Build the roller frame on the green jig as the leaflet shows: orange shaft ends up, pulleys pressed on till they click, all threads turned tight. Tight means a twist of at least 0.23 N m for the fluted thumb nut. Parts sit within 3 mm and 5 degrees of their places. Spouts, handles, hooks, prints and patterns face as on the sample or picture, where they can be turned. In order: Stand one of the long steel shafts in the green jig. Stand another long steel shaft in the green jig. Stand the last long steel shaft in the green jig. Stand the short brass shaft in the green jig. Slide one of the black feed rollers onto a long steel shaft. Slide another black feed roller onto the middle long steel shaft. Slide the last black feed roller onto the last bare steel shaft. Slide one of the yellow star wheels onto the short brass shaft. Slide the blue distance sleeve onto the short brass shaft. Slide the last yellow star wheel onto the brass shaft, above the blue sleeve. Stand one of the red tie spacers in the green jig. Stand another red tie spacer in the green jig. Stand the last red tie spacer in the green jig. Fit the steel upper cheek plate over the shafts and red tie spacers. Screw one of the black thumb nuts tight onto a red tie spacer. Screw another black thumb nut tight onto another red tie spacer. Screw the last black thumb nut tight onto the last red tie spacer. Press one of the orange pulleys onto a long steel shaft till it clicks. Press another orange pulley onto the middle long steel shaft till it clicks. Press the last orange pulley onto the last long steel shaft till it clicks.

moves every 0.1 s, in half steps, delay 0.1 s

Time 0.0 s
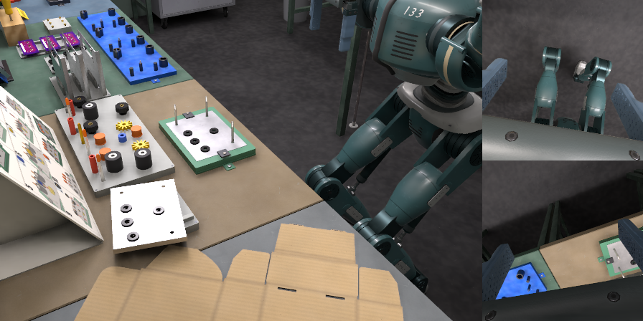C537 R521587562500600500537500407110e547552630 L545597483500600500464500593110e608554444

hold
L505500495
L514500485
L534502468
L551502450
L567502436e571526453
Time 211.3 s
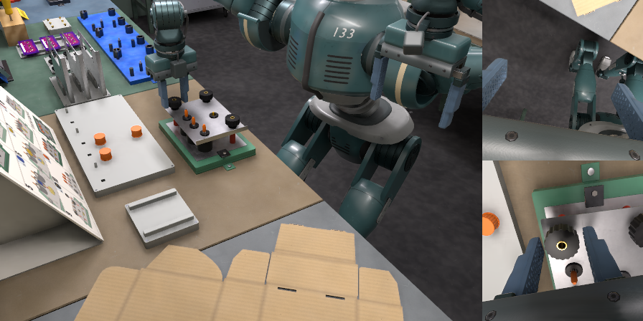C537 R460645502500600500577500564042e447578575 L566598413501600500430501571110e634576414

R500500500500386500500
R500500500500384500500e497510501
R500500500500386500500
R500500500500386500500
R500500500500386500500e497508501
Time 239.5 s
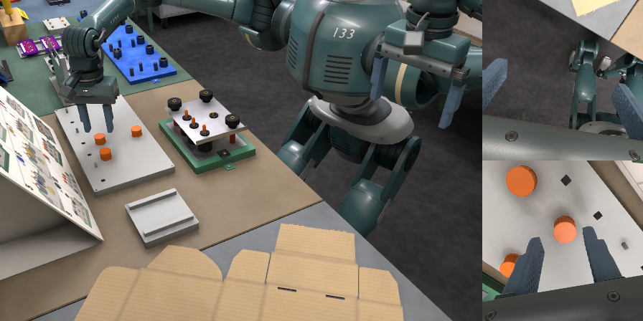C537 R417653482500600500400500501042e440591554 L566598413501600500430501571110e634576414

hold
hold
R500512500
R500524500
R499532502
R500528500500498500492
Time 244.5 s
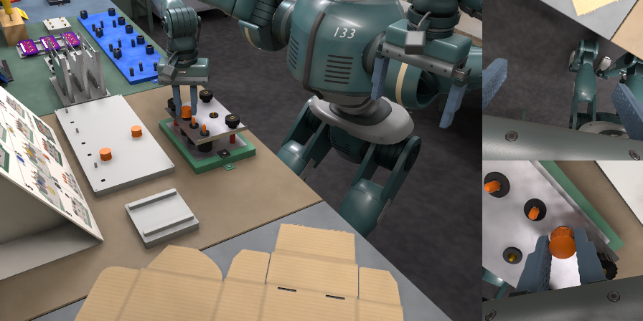C537 R469645491500600499400500500025e443582562 L567598413500600500430501571110e634577414

R499508502
R499502502501500498512
hold
hold
hold
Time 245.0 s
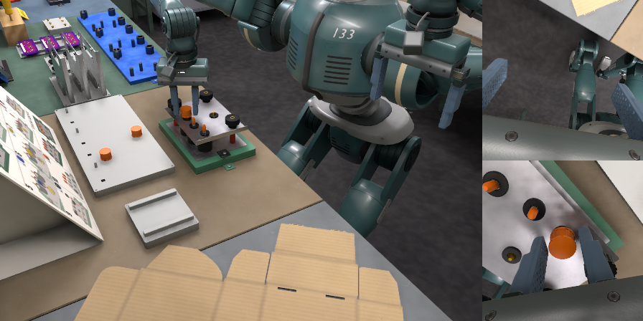C537 R468646491501600500400501500037e443583562 L566598413501600500430501571110e633577414

R500496500
R500488500
R498478499500498500500e505484503
R485466499500496500500
R469462499500494500503
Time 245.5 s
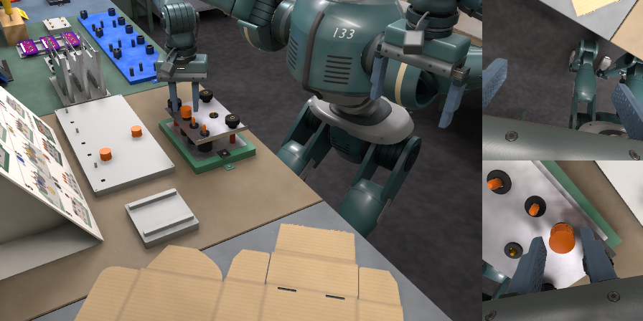C537 R468642491501600500400501499037e443581562 L566598413501600500430501571110e634576414

R438478500500486500500
R416502500500478500500
R406528501500476500500
R410546501500478500500
R424556502501482503500
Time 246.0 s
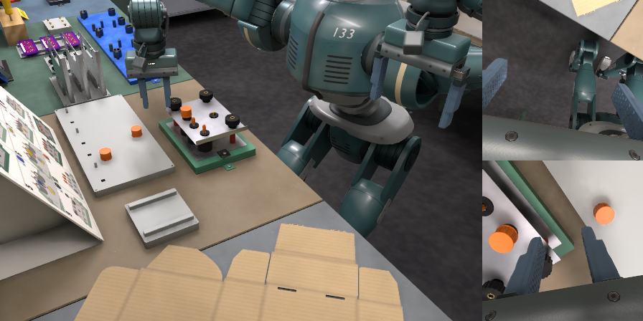C537 R449642491501600499401501483040e443584566 L566598413501600500430501571110e634576414

R441556500501486503500
R462540500499490502500
R475526500
R488512500500498500500
hold
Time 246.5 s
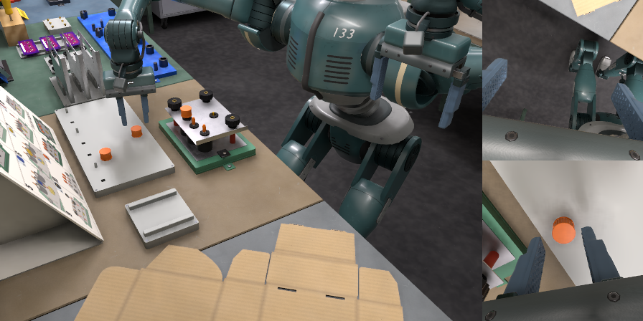C537 R437652491500600499403500474040e441590566 L566598413501600500430501571110e634576414

hold
R503512499
R501524498
R500532500e499504497
R500530500500500500494
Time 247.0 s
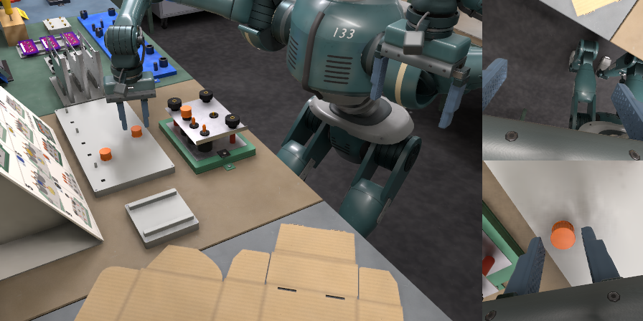C537 R437656491500600500403500474040e441591566 L566598413501600500430501571110e634576414

R501518498
R500510500
hold
hold
R500500500500498500466
